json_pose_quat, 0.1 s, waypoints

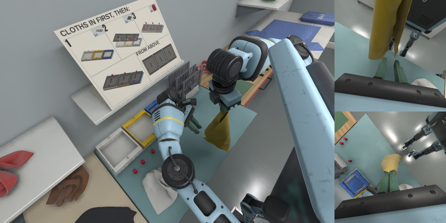R 411 -67 380, -10 -19 -98, -91 42 1, 2. L 486 -22 223, -67 -20 -72, -30 95 1, 22. Base. Camera 279 320 821, 50 -42 -76, -72 -69 -9
{"right": {"position": [0.411, -0.067, 0.380], "rotation": [0.094, 0.536, -0.837, 0.055], "gripper": 0.002}, "left": {"position": [0.486, -0.022, 0.223], "rotation": [0.374, 0.144, -0.915, 0.051], "gripper": 0.022}, "base": [0.000, 0.000, 0.000]}

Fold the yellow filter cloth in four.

{"right": {"position": [0.411, -0.067, 0.381], "rotation": [0.093, 0.533, -0.839, 0.054], "gripper": 0.000}, "left": {"position": [0.487, -0.022, 0.223], "rotation": [0.375, 0.149, -0.913, 0.057], "gripper": 0.021}, "base": [0.001, 0.000, 0.000]}
